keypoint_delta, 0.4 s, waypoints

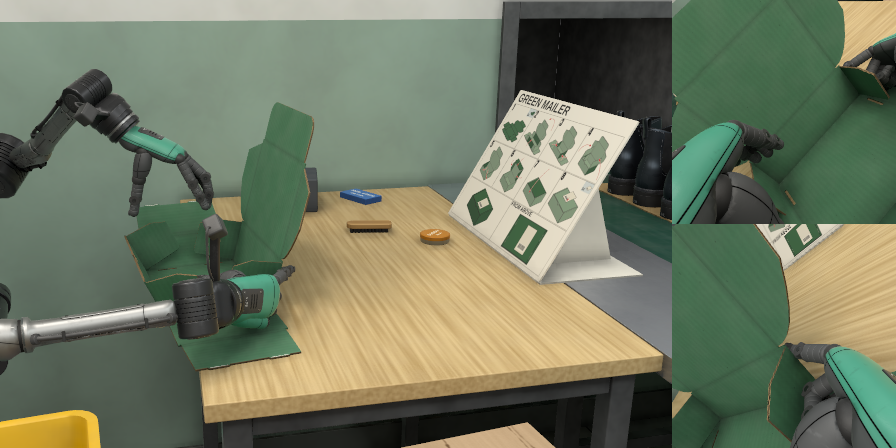R -142 416 1087, -35 20 91, 93 19 32, 95, tips 9 -29 114, 37 121 116, 6 40 63, -10 38 59, -21 38 54. L -272 336 1218, 9 100 -3, -99 9 -6, 96, tips 15 12 123, 21 -106 124, 4 -106 125, -12 -107 122, -28 -105 102. Base. Camera 1211, 0 29 96, 100 0 0

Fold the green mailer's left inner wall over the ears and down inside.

R500503500495498498502500502t500500500i501503498m500500500r500499500l500500501 L506562445492497492488506529t500500499i500500501m500500500r500501500l500500500 B500500500
